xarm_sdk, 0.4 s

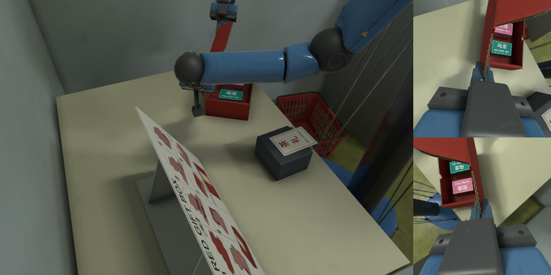R 554 -145 940, 0 67 -75, 100 0 1, 6. L 550 153 940, 0 -67 -74, -100 0 0, 6. Base. Camera 378 922 1537, 14 -68 -72, -98 -21 0
right.set_servo_cartesian([554.3, -144.5, 940.4, 179.4, -41.8, 90.6])
right.set_gripper_position(56)
left.set_servo_cartesian([550.1, 153.4, 940.1, -179.7, -41.9, -90.1])
left.set_gripper_position(56)
base.move(0.0, 0.0, 0.0)

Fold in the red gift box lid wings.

right.set_servo_cartesian([546.3, -142.6, 940.0, 179.5, -41.8, 79.7])
right.set_gripper_position(30)
left.set_servo_cartesian([542.7, 152.0, 939.8, -179.8, -41.9, -79.0])
left.set_gripper_position(34)
base.move(0.1, -0.1, 0.0)
